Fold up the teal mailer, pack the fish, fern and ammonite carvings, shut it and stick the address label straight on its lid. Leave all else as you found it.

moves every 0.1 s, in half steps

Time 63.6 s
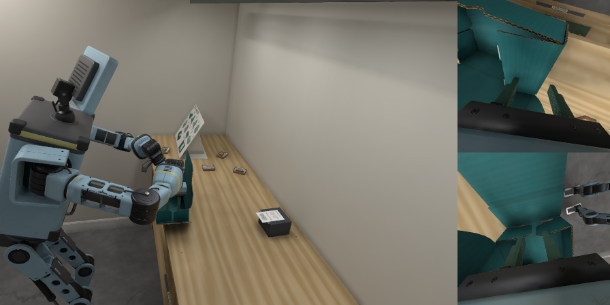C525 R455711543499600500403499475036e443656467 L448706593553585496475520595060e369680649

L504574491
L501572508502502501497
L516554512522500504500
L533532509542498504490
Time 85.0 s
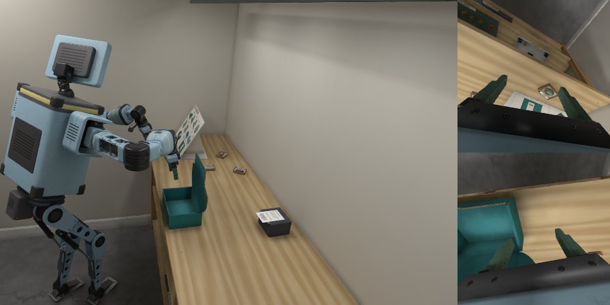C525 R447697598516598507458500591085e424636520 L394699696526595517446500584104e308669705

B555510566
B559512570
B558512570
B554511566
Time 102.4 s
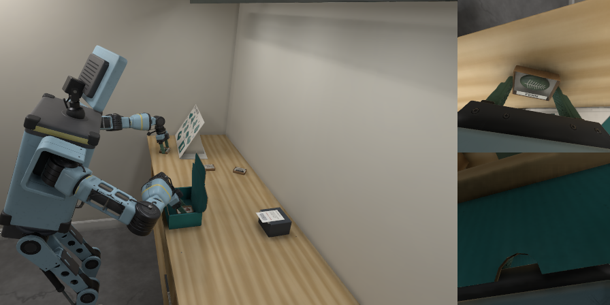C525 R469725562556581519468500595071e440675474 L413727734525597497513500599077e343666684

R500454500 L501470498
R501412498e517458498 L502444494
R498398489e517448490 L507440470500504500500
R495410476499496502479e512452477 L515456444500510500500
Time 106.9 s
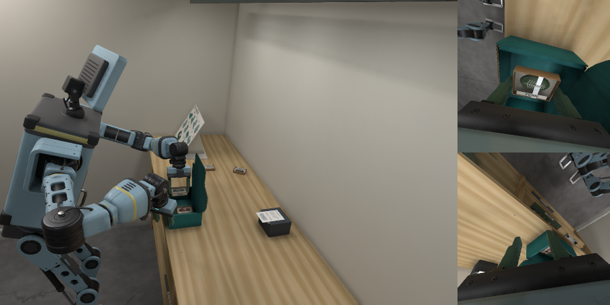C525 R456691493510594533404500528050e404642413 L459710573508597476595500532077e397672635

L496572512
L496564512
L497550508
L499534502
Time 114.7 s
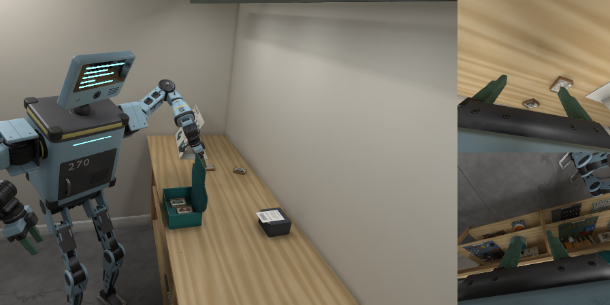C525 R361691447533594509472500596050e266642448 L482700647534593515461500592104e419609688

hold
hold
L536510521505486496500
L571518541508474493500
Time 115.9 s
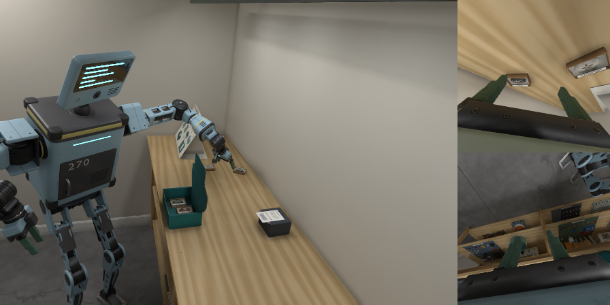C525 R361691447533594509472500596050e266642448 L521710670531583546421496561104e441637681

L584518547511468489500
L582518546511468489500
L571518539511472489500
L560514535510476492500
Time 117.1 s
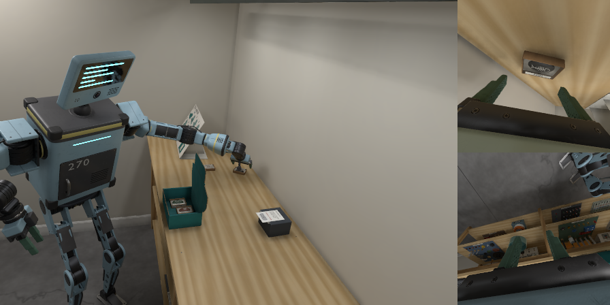C525 R361691447533594509472500596050e266642448 L544715684521574564405500531104e457663657

L492522501
L485544501499498498500
L487548501
L496536500500500500486
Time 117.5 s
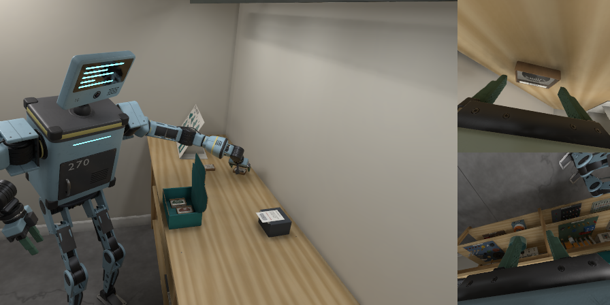C525 R361691447533594509472500596050e266642448 L542721684521574564405500531104e456665657

L498520501
L500510500
hold
hold
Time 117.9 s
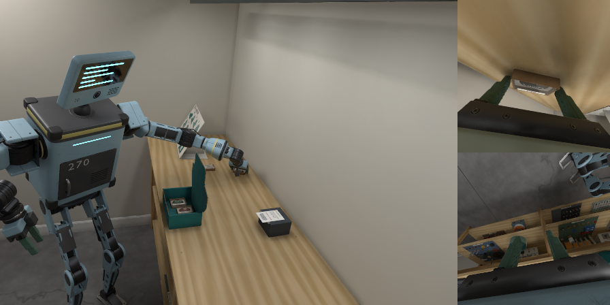C525 R361691447533594509472500596050e266642448 L542725685521574564405500531090e456667656

L499500498500500500483
hold
L500500500
hold
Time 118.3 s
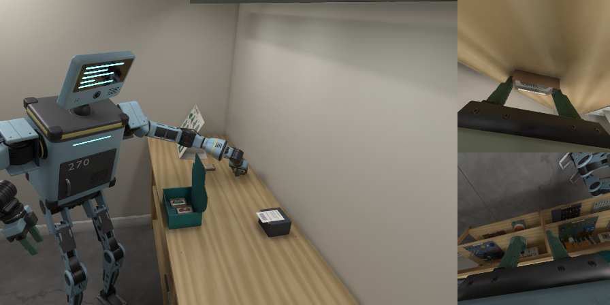C525 R361691447533594509472500596050e266642448 L542725684521574564405500531076e456667656

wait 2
L500496500
L500474500
L496448500e495468527
L481442490496506501500
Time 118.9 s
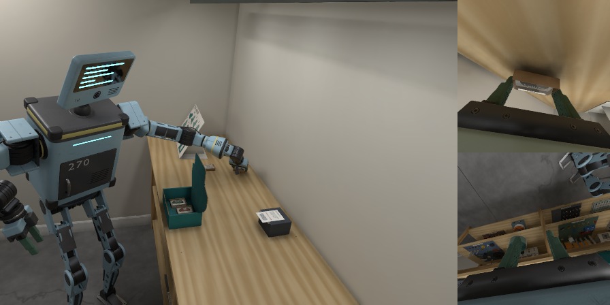C525 R361691447533594509472500596050e266642448 L542720684521574564405500531076e455664659

L462452478493516505500
L443466468492524507500
L431476460491530510500
L422482453489532511500
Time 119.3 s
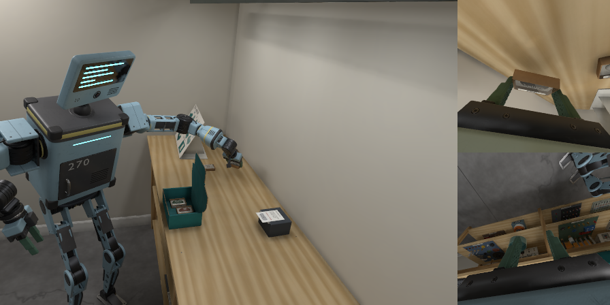C525 R361691447533594509472500596050e266642448 L531712678527578556411498546076e447650675

L419482450489532511500
L414480449489534511500
L414480449487534511500e453408529
L414480449487534511500e456420519
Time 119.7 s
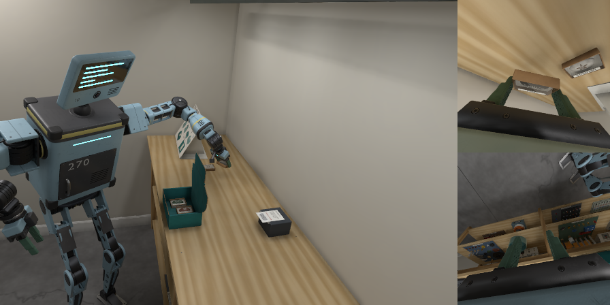C525 R361691447533594509472500596050e266642448 L513708667534584542426496567076e437629683

L416482448487534511500e454428515
L416480448487534511500
L415480447487534511500
L415478447489536511500
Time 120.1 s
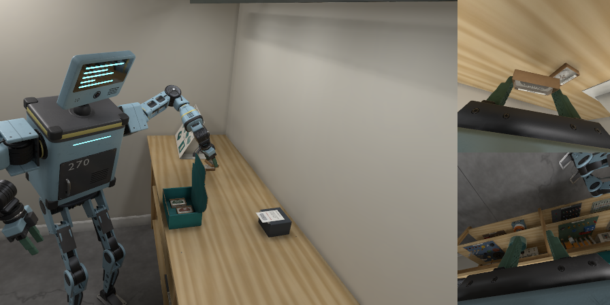C525 R361691447533594509472500596050e266642448 L495703656536590526445498583076e427614686

L416478448489536511500
L441486463490524508500
L474494482495510504500
hold
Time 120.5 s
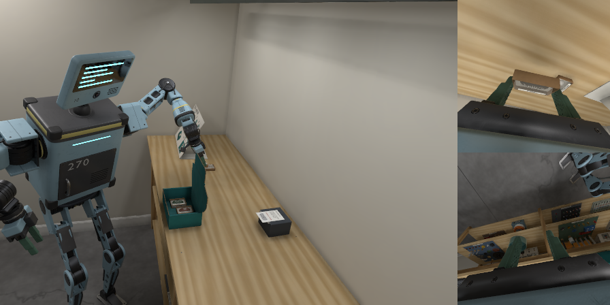C525 R361691447533594509472500596050e266642448 L482700649535593515460500592076e420607687

hold
hold
hold
hold
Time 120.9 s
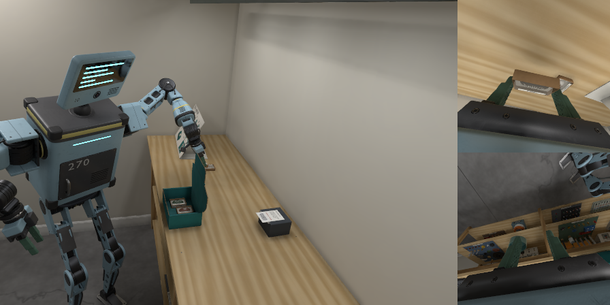C525 R361691447533594509472500596050e266642448 L483700648534593515460500592076e420607687

R497500499
hold
hold
hold
B500499501
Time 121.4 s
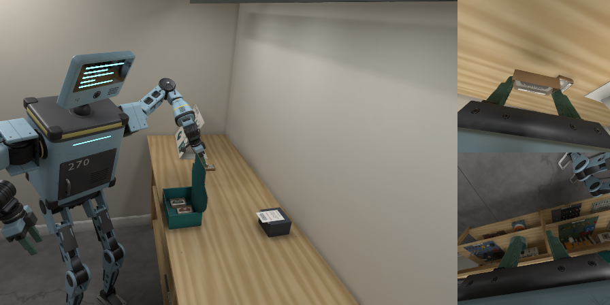C525 R361691447533594509472500596050e265642448 L483700648534593515460500592076e420607687

B500497506
B501494515
B501490526
B502486535
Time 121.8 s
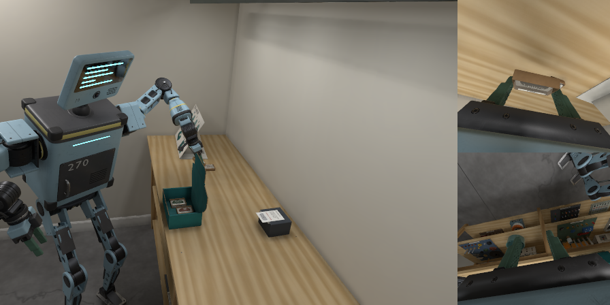C525 R366691446533594511467500594050e269642443 L477701654533593517455500589076e414607688

R499500498 B503482544
B503478552
B504475559
B505473565
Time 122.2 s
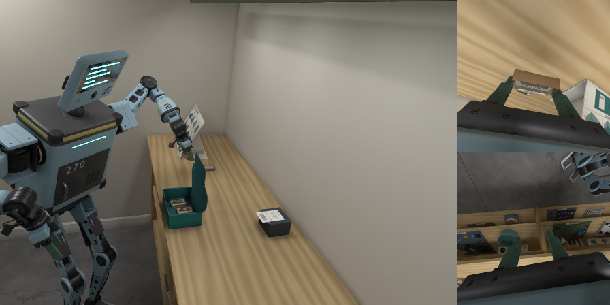C525 R382691443530594516452500588050e286642426 L458700667530593522442500581076e392607690

B505471571
B505469575
B506468579
B506467581
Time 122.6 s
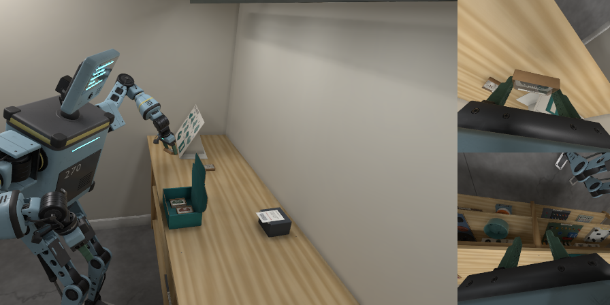C525 R405691445526594523434500575050e314642407 L428700679525593528425500566076e360607688

B506467582
B506467582
B506467580
B506468577
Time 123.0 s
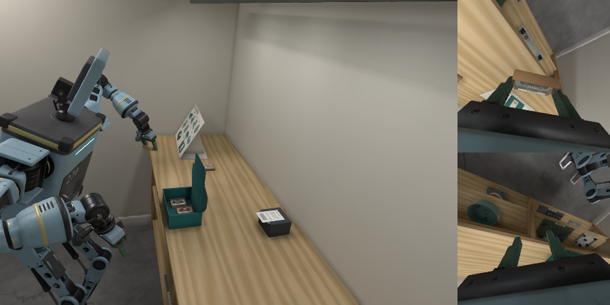C525 R429691452520594528417500557050e350642393 L395700685517593533411500546076e326607677

B505470574
B505472569
B504474563
B504477556
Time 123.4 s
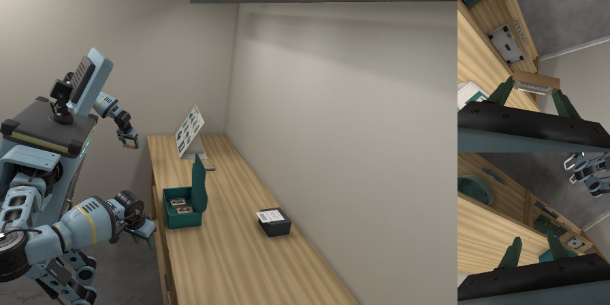C525 R447691462513594532408500539050e382642388 L366700683510593536404500527076e299607661

B503480548
B502483540
B502487531
B501491522
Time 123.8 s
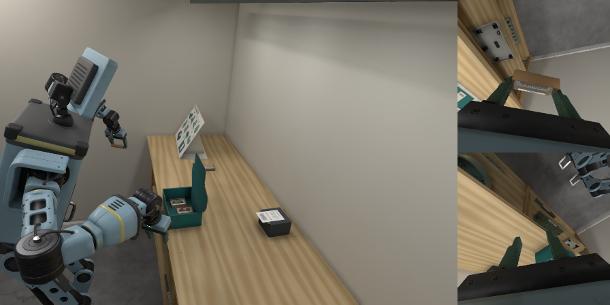C525 R456691469510594533404500528050e402642389 L351700680506593537401500516076e286607649

B501495512
hold
hold
hold
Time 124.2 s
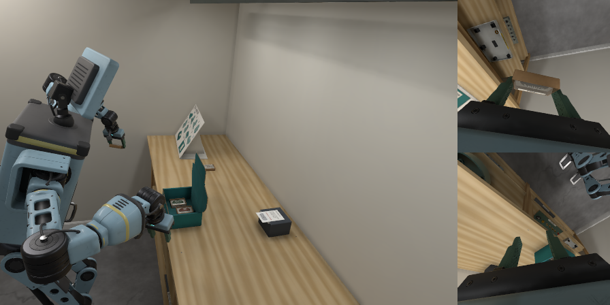C525 R457691470509594533404500527050e405642389 L349700680505593537401500515076e284607646

hold
hold
R523488533506492499500 L534498466501522496500
R546476565510484500500 L567498435500542493500
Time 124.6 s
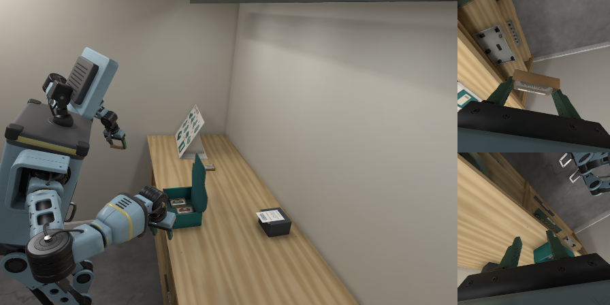C525 R459689474508593536403500523050e407643390 L354700675511592537403502525076e284607647

R559472581513482500500 L586498430502552491500
R558472579513482500500 L592498439500552490500
R555470580514482501500 L595496442500552490500
R554470577513482500500 L597496443500552490500
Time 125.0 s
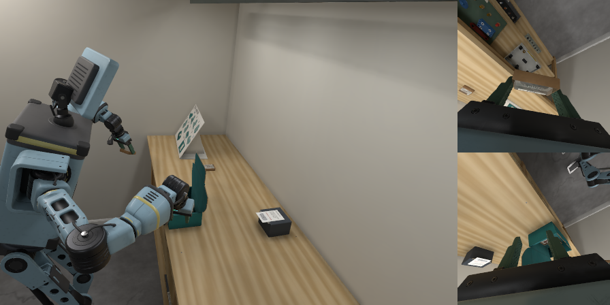C525 R472683491502589546401497510050e423647403 L373700661530591529420507559076e288614652

R556470578513482500500e559502565 L597496439500552490500
R556470578513482500500 L595498432500552490500
R554470577514482498500 L590498422500552490500
R554472577514482498500 L587496416500552490500
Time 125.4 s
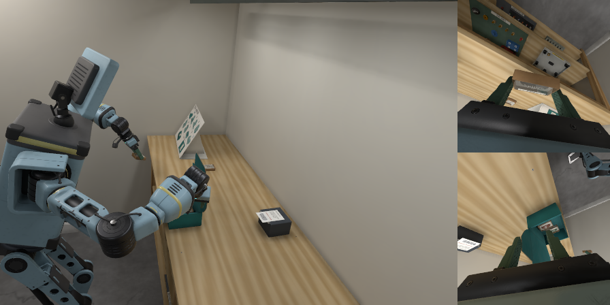C525 R482677506496585553400497497050e436647418 L391699648543589517445511583076e297629660

R554472577513482500500 L582494409500550490500
R551472572513484500500 L575496401500550490500
R532482544508490499500 L567496395501552488500
R512494514 L560496392501552488500e575592497
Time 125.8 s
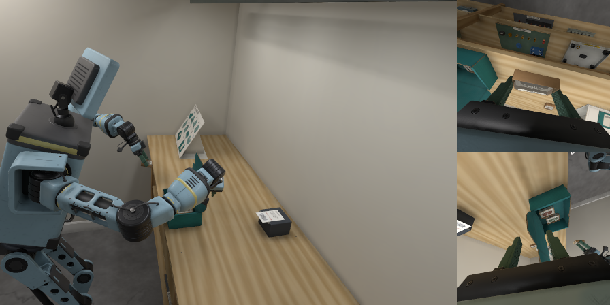C525 R492672520489580559401498485050e444647435 L409699625553585496485513598076e310653663

L549496386500552490500e577578491
L545494388500552490500
L551496398500550490500
L559498407500550490500
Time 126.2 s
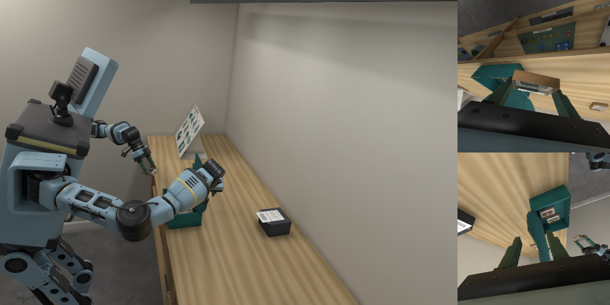C525 R492671520490580559401498485050e444647435 L418698604554581479519513597076e328669660

L565498411499552492500
L568500414502552491500
L570500415502548491500
L570502418500542493500
